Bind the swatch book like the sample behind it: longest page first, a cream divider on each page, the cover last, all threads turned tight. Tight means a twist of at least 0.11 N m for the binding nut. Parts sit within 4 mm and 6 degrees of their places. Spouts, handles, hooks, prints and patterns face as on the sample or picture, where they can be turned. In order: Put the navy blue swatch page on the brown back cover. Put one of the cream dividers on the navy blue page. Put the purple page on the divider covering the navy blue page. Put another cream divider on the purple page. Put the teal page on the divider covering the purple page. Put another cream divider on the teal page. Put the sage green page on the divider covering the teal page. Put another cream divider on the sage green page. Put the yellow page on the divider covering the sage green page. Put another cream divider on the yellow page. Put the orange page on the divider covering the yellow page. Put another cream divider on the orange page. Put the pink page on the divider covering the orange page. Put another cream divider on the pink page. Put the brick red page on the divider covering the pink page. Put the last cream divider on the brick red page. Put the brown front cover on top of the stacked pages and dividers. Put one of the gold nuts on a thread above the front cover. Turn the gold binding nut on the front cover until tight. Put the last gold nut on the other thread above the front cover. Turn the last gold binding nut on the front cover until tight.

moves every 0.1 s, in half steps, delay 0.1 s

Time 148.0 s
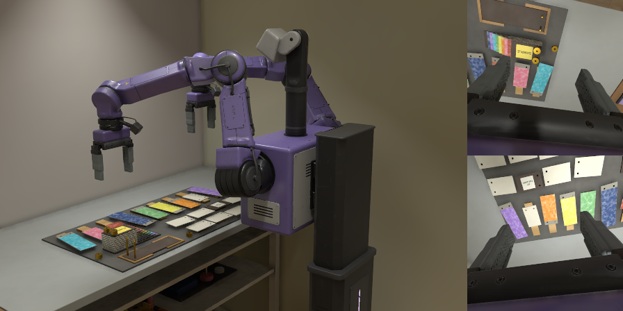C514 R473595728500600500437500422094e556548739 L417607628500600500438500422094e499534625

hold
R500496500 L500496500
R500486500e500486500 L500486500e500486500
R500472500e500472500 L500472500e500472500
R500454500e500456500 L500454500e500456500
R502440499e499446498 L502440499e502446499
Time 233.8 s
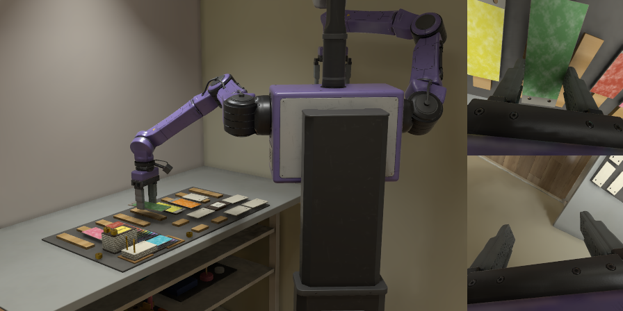C514 R586558733500600501400500500094e647512676 L425657708499600500454500411055e495556700

L522472324499404498500e483454488
L524474319499402498500e474456486
L524474319498400501500e457456478
L523474317498402501500e444464475
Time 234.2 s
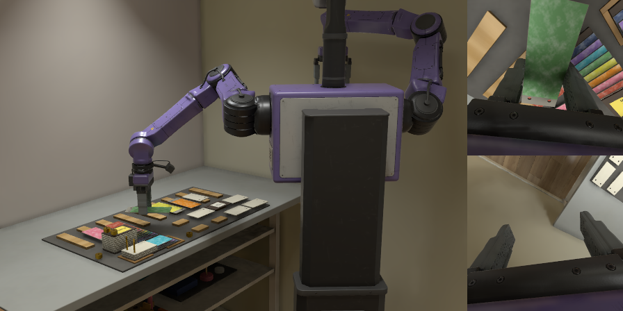C514 R586558733500600501400500500094e647512676 L428653682500600501502501400055e493549699

L524474321499402498500e434468471
L522476331499408498500e426478469
L521484347499416498500e422486466
L517498375498432501500e427498468
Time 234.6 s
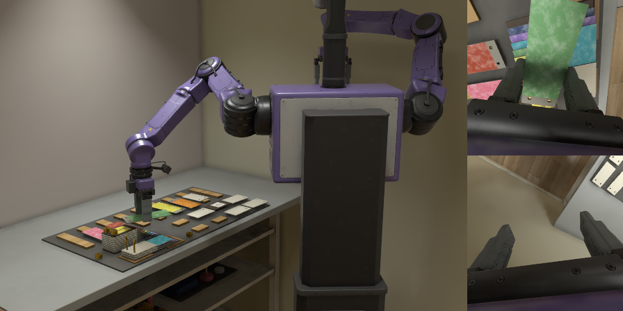C514 R586558733500600501400500500094e647512676 L431649654500600501552501415055e484543695

L512514408498450501500e436510472
L507522444498470501500e454516482
L503524470500484500500
hold
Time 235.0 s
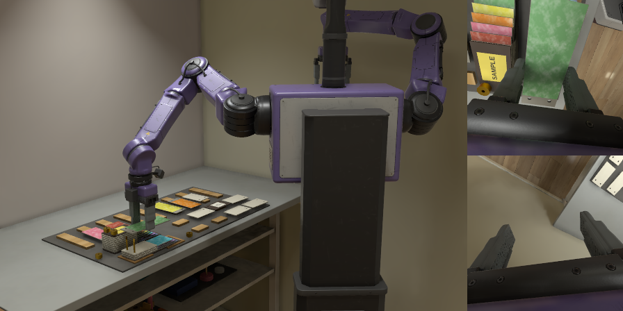C514 R586558733500600501400500500094e647512676 L433649638500600500575500434055e473543690

hold
hold
hold
hold
L500504500
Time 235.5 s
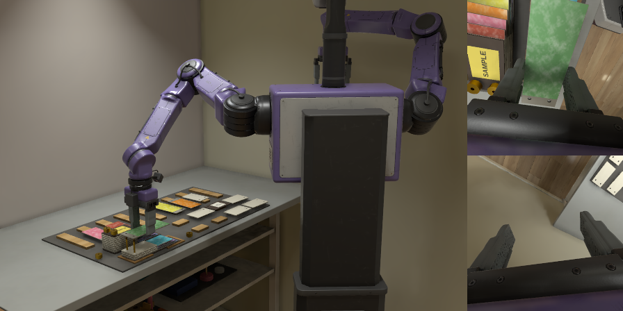C514 R586558733500600501400500500094e647512676 L433652636500600500578500438055e471544689

L500506500
L500510500
L500510500
L500512500
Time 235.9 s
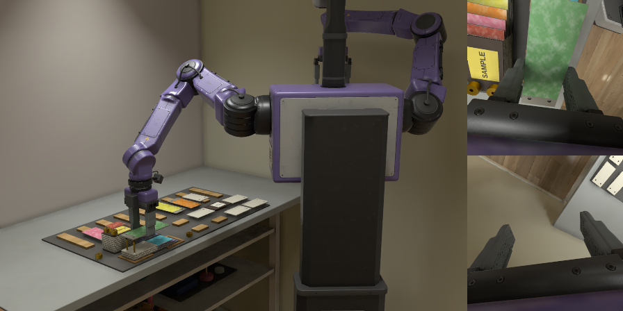C514 R586558733500600501400500500094e647512676 L433653636500600500578500438055e470545689

L500512500
L500514500
L500514500
L500514500
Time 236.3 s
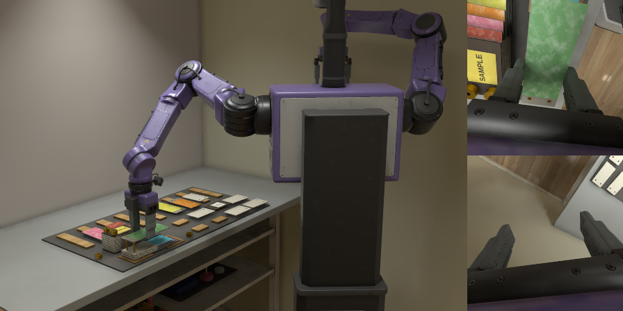C514 R586558733500600501400500500094e647512676 L433655636500600500578500437055e469546689

L500514500
L502514499
L502516499
L502516499
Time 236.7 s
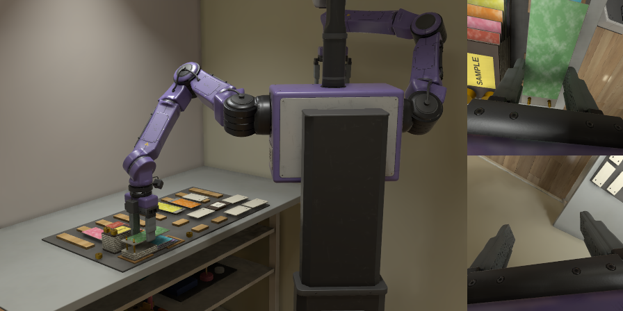C514 R586558733500600501400500500094e647512676 L433657636500600500578500437055e468547688

L500516500
L500514500
L500514500
L500514500e500514504
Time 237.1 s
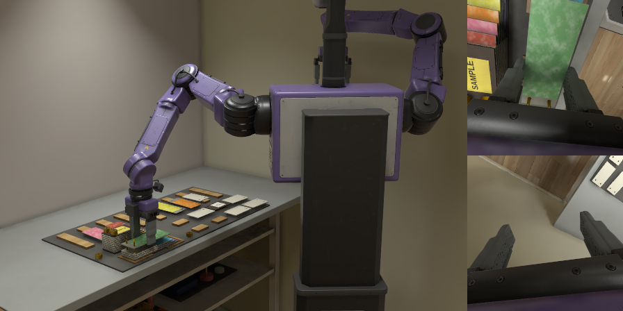C514 R586558733500600501400500500094e647512676 L433660636500600500578500438055e467548688

L500514500e500514504
L500514500e500516504
L500514500500500500510e496510500
L500510500500500500509e495506498
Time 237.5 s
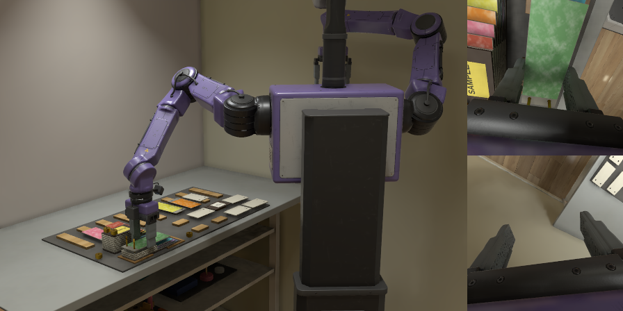C514 R586558733500600501400500500094e647512676 L433662636500600500578500437055e467551688

L500506500
hold
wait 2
L500490500
L500476500
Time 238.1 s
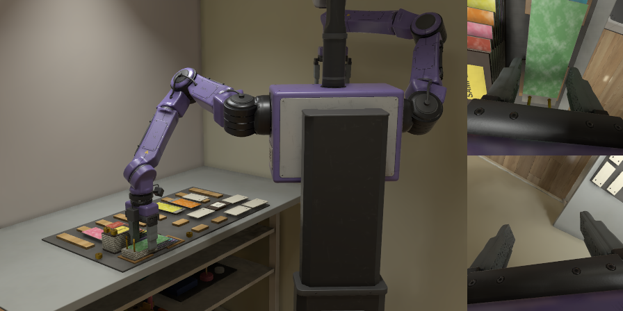C514 R586558733500600501400500500094e647512676 L433663636500600500578500437064e466551688

L500452500
L502432499
L504428503500504500500
L504438509500508500500e538466511
